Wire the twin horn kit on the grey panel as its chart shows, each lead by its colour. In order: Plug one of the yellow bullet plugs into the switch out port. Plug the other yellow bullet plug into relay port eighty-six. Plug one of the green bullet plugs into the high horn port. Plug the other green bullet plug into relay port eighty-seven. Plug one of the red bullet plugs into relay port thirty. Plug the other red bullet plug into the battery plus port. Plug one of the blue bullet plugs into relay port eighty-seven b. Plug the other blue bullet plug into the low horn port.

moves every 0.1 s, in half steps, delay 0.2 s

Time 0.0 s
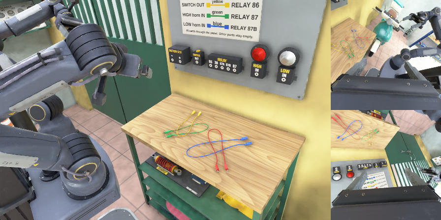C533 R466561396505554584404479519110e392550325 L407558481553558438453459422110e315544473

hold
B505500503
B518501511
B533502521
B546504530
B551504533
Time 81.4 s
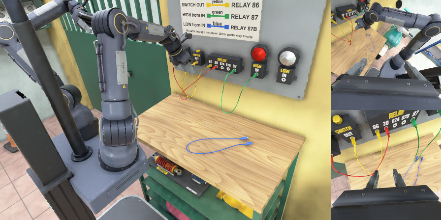C533 R517617506540588524552500415040e452537433 L418558507561557446465458416110e328544486

R555524403500514500500
R555528403501514498500
R556530405499514497500
R556534410498514499500
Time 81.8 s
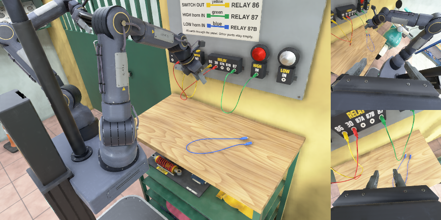C533 R529622485542588521543500410040e456534423 L418558507561558446465458416110e328544486

R558540411500516500500
R558544411501516498500
R554546415499514497500
R555550418499516497500
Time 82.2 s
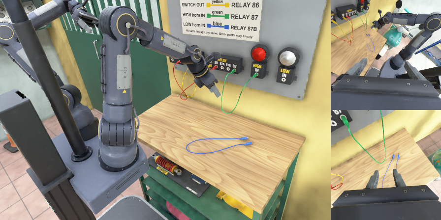C533 R541630465545588516533500406040e461534419 L418558507561558446465458416110e328544486

R555558422501516498500
R556566423501516498500
R554572428501516498500
R550574436501516498500
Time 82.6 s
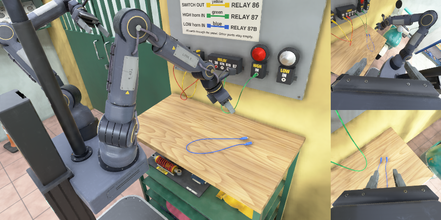C533 R553642448548587511522500403040e471536419 L418558507561558446465459416110e328544486

R548580444500512500500
R547590452500508500500
R541594462
R536600473
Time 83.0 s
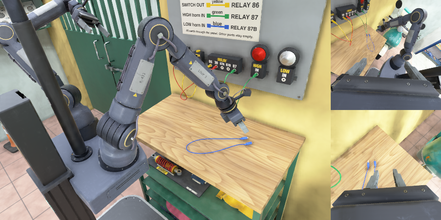C533 R564658435549587506512500401040e486544422 L418558507561558446465459416110e328544486

R530602490
R524604510
R516590539
R507566566
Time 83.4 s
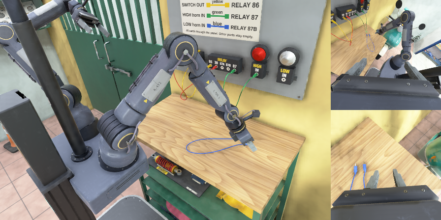C533 R572680431549587505511500401040e503559423 L418558507561558446465459416110e328544486

R499536591
R496512601
R496500597
R496498583
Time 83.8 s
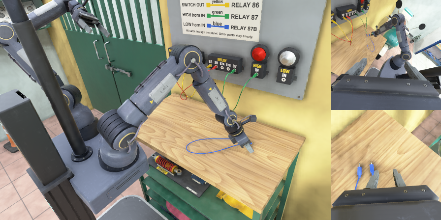C533 R573692446549587506512500401040e508572436 L418558507561558446465459416110e328544486

R498498562
R497500546
R499500524
hold
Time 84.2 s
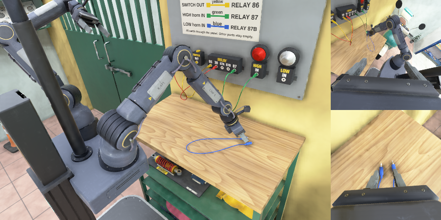C533 R573692462549587506511500401040e501576450 L418558507561558446465459416110e328544486

hold
hold
hold
R502510501500504500500
R504520502500506500500
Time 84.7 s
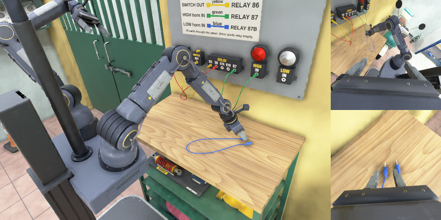C533 R573692464549587506512500401040e500577452 L418558507561558446465458416110e328544486

R504522502
R503518499
R502510501
hold
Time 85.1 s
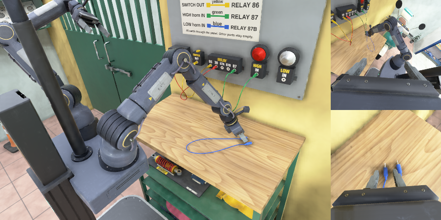C533 R574696465549587504509500400040e500581454 L418558507561558446465458416110e328544486

hold
hold
hold
hold
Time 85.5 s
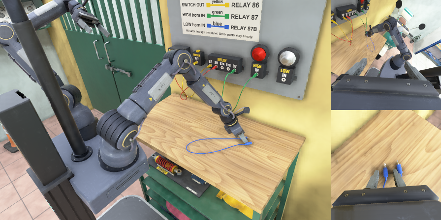C533 R574696465549587504509500400040e500582454 L418558507561558446465459416110e328544486

R500502500500500500460
hold
hold
hold
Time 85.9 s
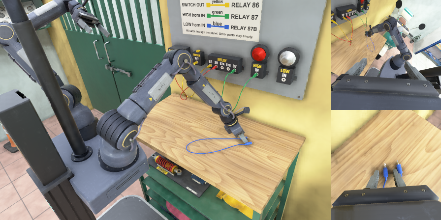C533 R574696465549587504509500400040e501582454 L418558507561558446465458416110e328544486

hold
hold
hold
hold
